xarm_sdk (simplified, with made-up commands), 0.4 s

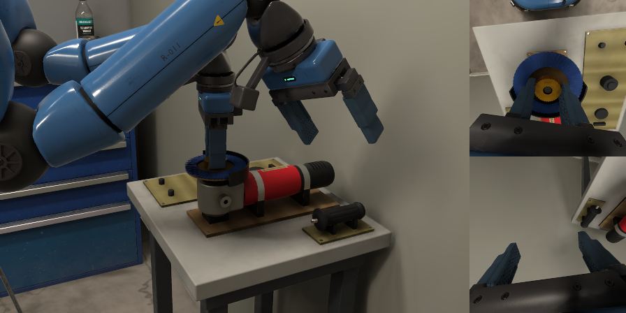R 553 -288 247, 57 -9 -82, -27 92 -28, 94. L 493 -25 126, 0 -1 -100, 27 96 -1, 40. Base. Camera 157 -781 449, 41 83 -36, 90 -44 2
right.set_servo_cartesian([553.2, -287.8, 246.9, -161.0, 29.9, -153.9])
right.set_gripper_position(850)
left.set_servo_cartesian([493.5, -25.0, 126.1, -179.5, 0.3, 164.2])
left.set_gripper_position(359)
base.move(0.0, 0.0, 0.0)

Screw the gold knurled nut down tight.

right.set_servo_cartesian([553.1, -288.0, 246.8, -161.0, 29.9, -153.9])
left.set_servo_cartesian([493.6, -25.2, 125.9, -180.6, 0.4, 147.1])
left.set_gripper_position(269)
base.move(-0.2, 0.0, 0.0)
